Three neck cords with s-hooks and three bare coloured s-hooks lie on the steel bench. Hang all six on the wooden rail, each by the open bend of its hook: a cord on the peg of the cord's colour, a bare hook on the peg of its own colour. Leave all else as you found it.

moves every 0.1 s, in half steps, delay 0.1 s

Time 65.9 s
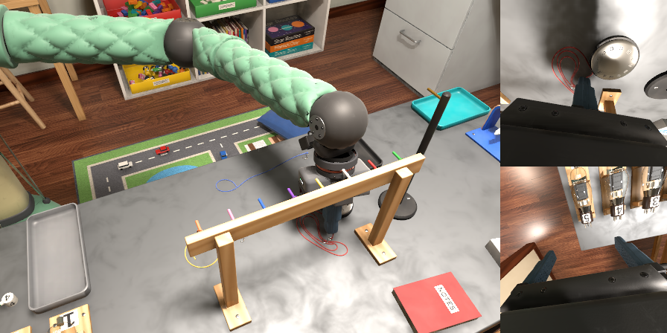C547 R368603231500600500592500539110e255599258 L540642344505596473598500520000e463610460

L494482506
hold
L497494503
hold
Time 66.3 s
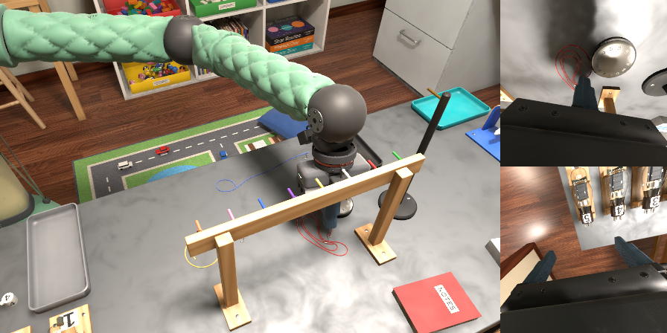C547 R367602231500600500592500539110e255598258 L539640344505596473598500520000e463609461

hold
hold
hold
hold
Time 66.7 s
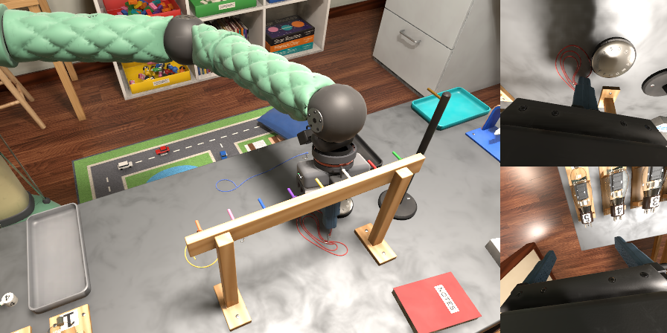C547 R367603231500600500592500539110e255598258 L539640345505596473598500520000e463609461

L497494503
L494490506
L490484509
L486478516
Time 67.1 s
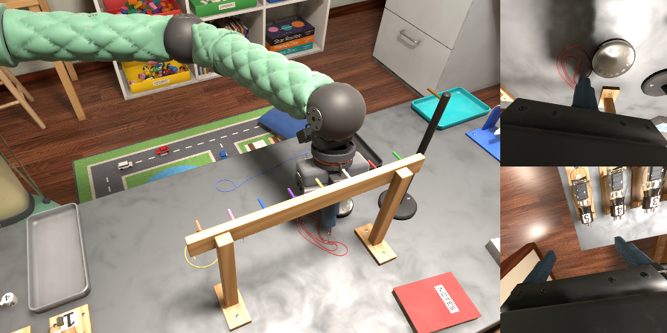C547 R367603231500600500592500539110e255598258 L538640345505596473598500520000e463609462

L479476525
L474476533
L470480538
L469490540
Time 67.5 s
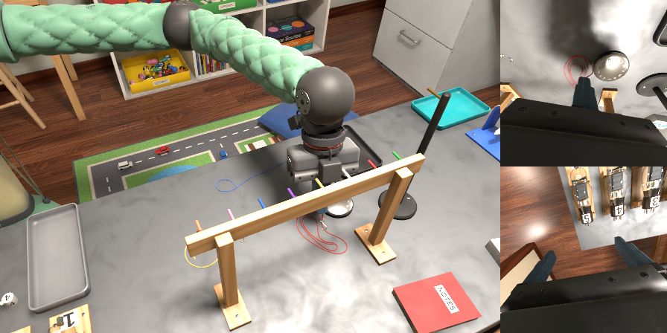C547 R367603231500600500592500539110e255599258 L534635351506596473598500520000e462604469

L471500541
L475506542
L478514541
L477522537
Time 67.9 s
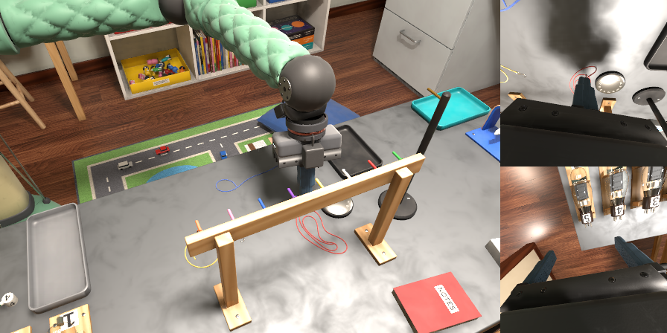C547 R367603231500600500592500539110e255599258 L529637359506596473598500520000e459593481

L476524534
L473524531
L464514524
L458506519
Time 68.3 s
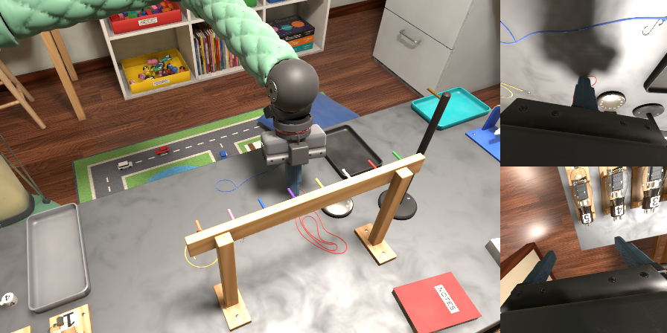C547 R367603231500600500592500539110e255599258 L524643366506596473598500520000e455582489

L464498513
L474496508500500500517
hold
L495496502
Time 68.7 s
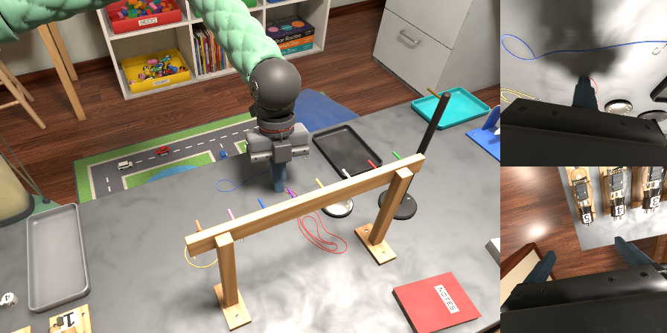C547 R367603231500600500592500539110e255599258 L517643368506596473598500520000e452575493

hold
hold
L497492501
L500484500
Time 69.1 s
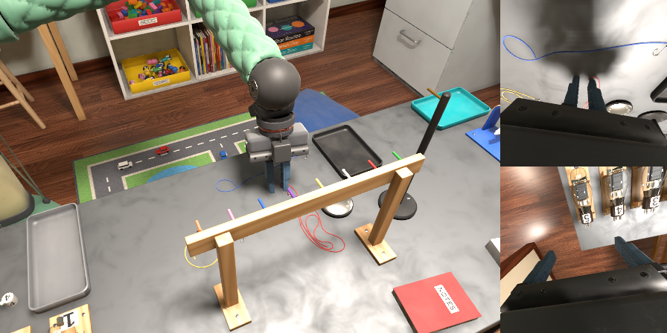C547 R367603231500600500592500539110e255599258 L517643368506596473598500520017e452575493

L505476498
L510472495
L510476495
L508484496
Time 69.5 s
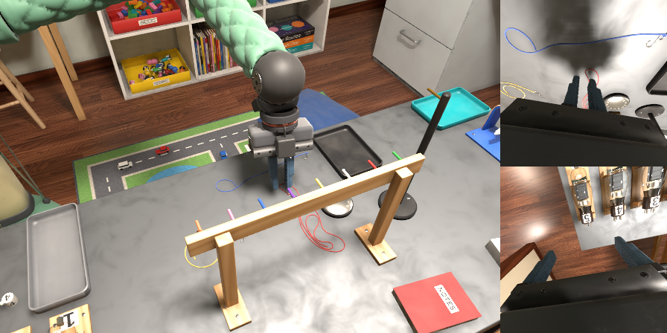C547 R367603231500600500592500539110e255599258 L519639367505596473598500520017e453576493

L505490498
hold
hold
L497494501
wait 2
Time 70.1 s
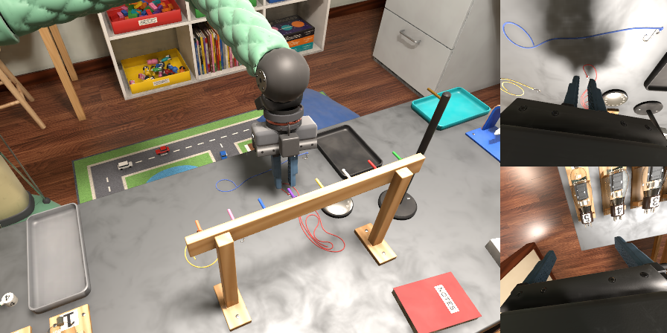C547 R367603231500600500592500539110e255599258 L520638367505596473598500520017e453577492

L500496500501494503500
L500496500505486504500
L503498499510476508500
L503498499512472508500
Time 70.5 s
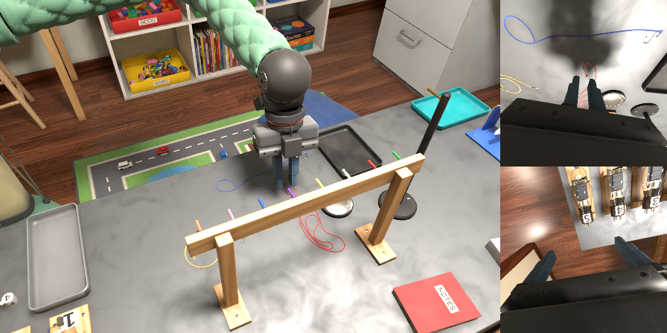C547 R367603231500600500592500539110e255599258 L521638366505597476596502527017e454579491

L503496499512470508500
L503496499512468508500
L503496499513468506500
L503496499513468505500
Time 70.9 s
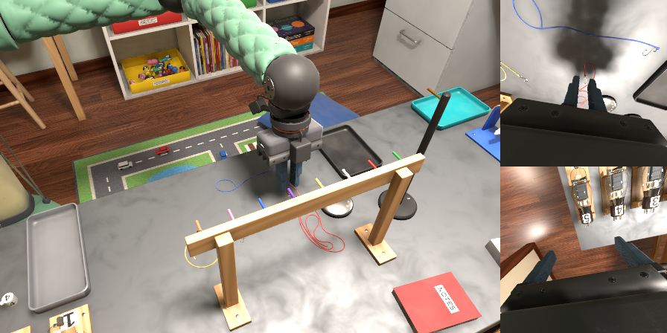C547 R367603231500600500592500539110e255599258 L522638366503599486587505549017e457587485

L503496499513468505500
L501496498513470505500
L501494498511474504500
L500496500509480503500
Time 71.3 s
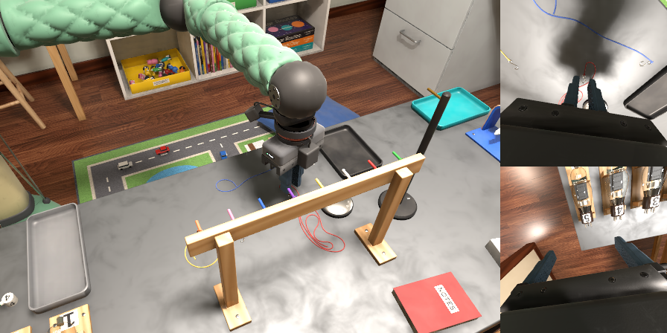C547 R367603231500600500592500539110e255599258 L523638365501600496573502568017e459596478

L500496500506488500500
L499496502503492499500
L499496504502496501500e504514482
hold
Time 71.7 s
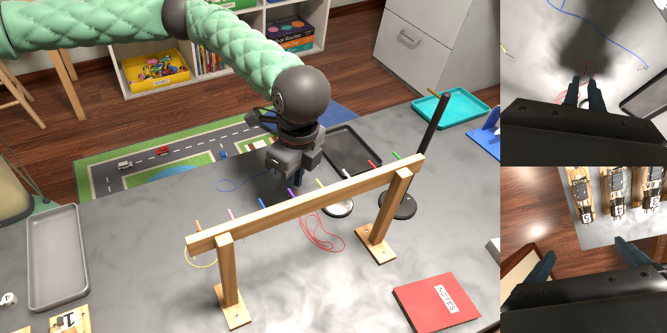C547 R367603231500600500592500539110e255599258 L523638365500600500567500574017e460600475

hold
hold
L487506508500504500500
L478516516500508500500
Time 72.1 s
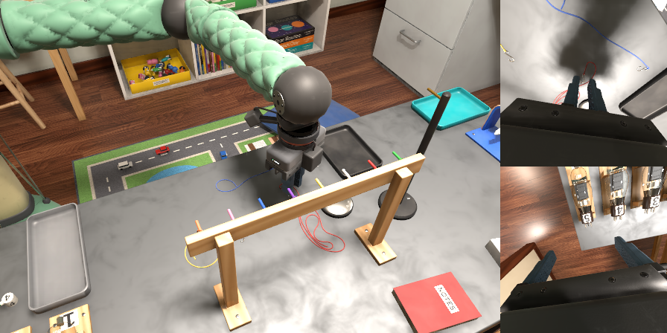C547 R367603231500600500592500539110e255599258 L523638365500600500567500574017e461599474

L483516513
L492514506
L497514501
L497510501
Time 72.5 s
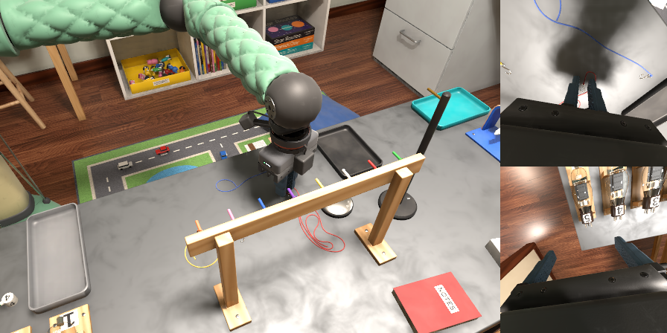C547 R367602231500600500592500539110e255599258 L520642367500600500570500572017e460596478

L497504501
L499500502
L502498501
L507498498
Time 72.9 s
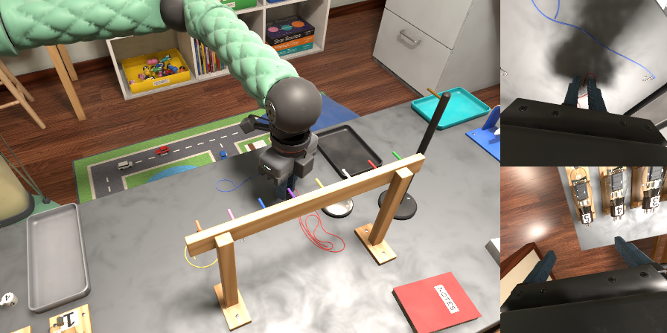C547 R367602231500600500592500539110e255599258 L521644367500600500570500572017e460596478

L510498495
L511498493
L509498492
L507498492
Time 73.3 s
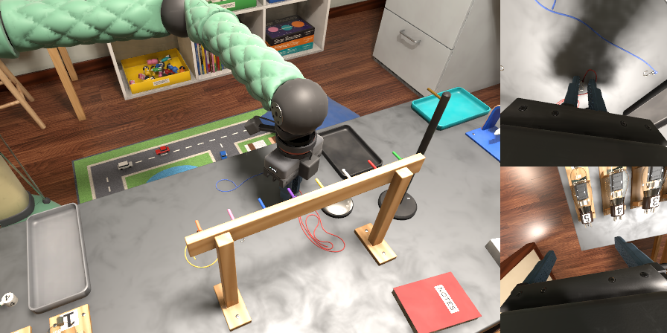C547 R367603231500600500592500539110e255599258 L523644366500600500570500572017e460599476

L504498495
hold
L500498500
hold
hold
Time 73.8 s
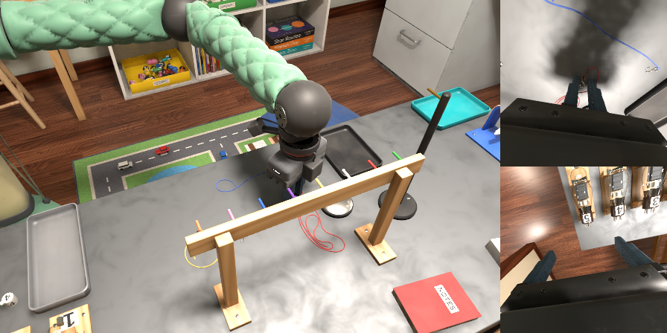C547 R367603231500600500592500539110e255599258 L524644365500600501569500572017e461601474

L499498497
L499498496499498497500
L501498498498498499497
hold
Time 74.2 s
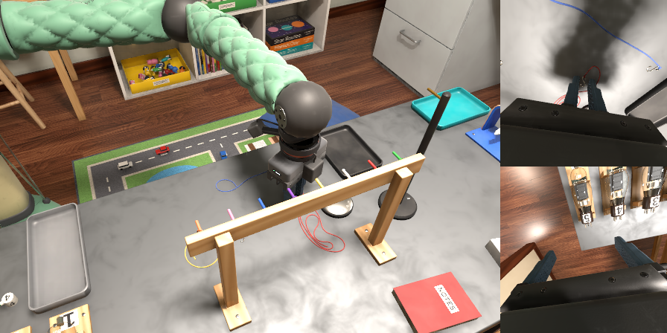C547 R367603231500600500592500539110e255599258 L524644364500600500569500572017e461601473

L497498501500500500497
hold
L497498501500500500497
hold
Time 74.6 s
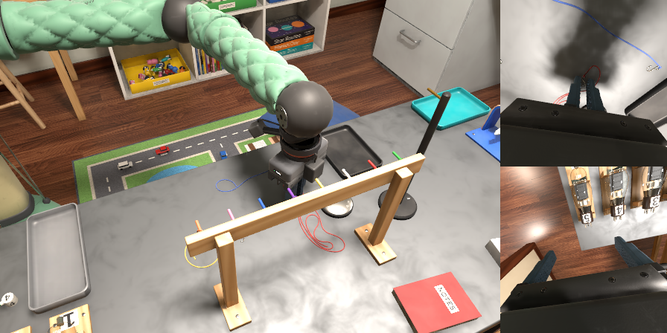C547 R367603231500600500592500539110e255599258 L525644364500600500569500573009e461601473

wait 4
L498480499497500497500
L498464499491502495500
L501452498480506491500
L504450495471510486500
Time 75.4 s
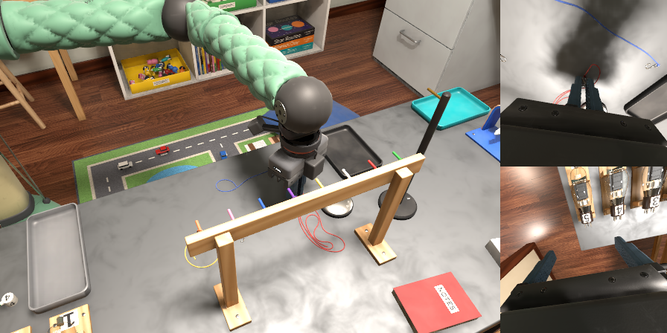C547 R368603231500600500592500539110e255599258 L525641364501600498569501572009e460599475

L508450494469512485500
L513452494467512485500
L515454493466510482500
L517456493468510483500
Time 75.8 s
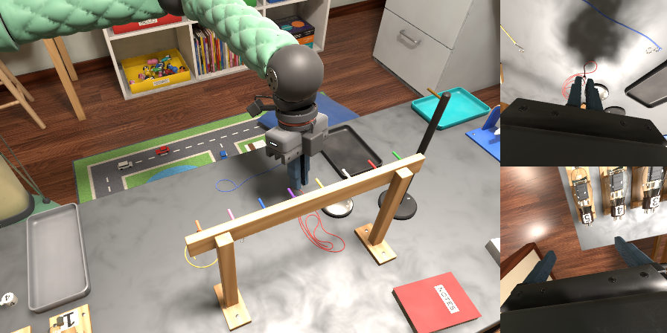C547 R367602231500600500592500539110e254599258 L527632362511596476575508565009e457587485

L519456494468510483500
L522454493467510480500
L522452493467510478500
L519454494469510479500
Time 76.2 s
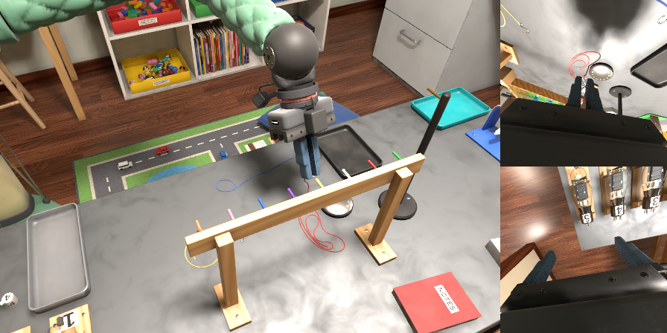C547 R367603231500600500592500539110e255599258 L531623360521586453581512557009e452575494

L519454494469508479500
L521454494469508479500
L523452495469508479500
L521454494469506479500
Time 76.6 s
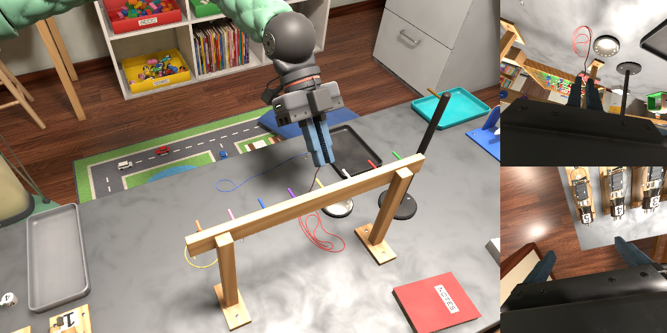C547 R367603231500600500592500539110e255599258 L536614358529569434587511549009e448570500

L520454492470506477500
L521454488470506475500
L522460480470504475500
L521466475472504478500
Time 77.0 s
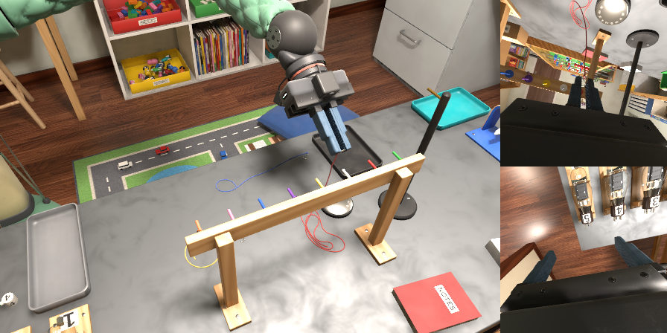C547 R367603231500600500592500539110e255599258 L541605356535547419590506543009e447572503

L515476475477504482500
L508486477482502485500
L504492482
L503494486
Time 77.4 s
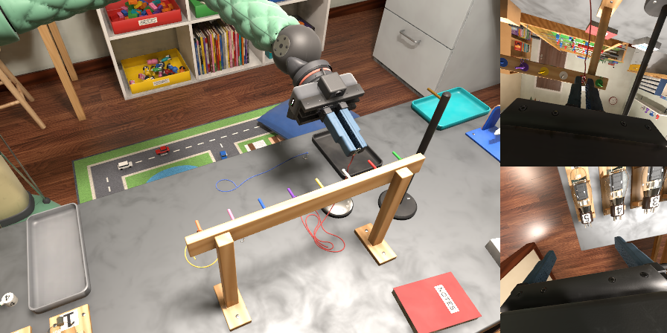C547 R368603231500600500592500539110e255599258 L545600351538527412592500540009e448579502

L501496490
L501496492498500499500
hold
L498494499
